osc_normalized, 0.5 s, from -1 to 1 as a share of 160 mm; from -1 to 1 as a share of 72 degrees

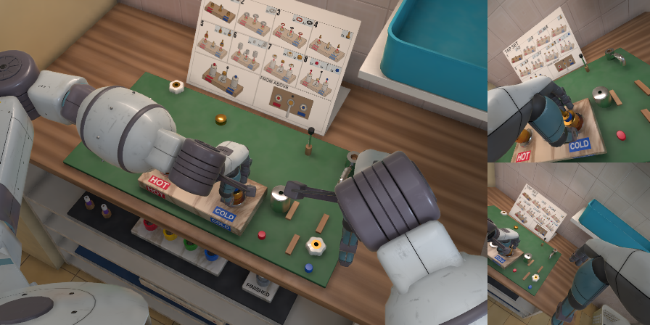R 627 -79 365, 0 0 -100, 90 44 0, 119, tips 21 -14 152, 30 130 154, 6 130 155. L 630 235 84, 1 -1 -100, -84 -54 0, 42, tips 21 -27 153, 34 -90 154, 9 -89 154. Base. Camera 237 -276 1043, 38 46 -80, 76 -65 -1

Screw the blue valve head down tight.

[0.000, 0.000, 0.000, 0.000, 0.000, 0.000, -1.00, 0.000, 0.000, 0.000, 0.000, 0.000, 0.000, 0.000, 0.000, 0.000, 0.005, 0.001, -0.002, -0.001, 0.002, -0.067, 0.45, -0.002, -0.045, 0.000, -0.006, 0.029, -0.003, 0.000, 0.030, -0.009, 0.000, 0.000, 0.000]
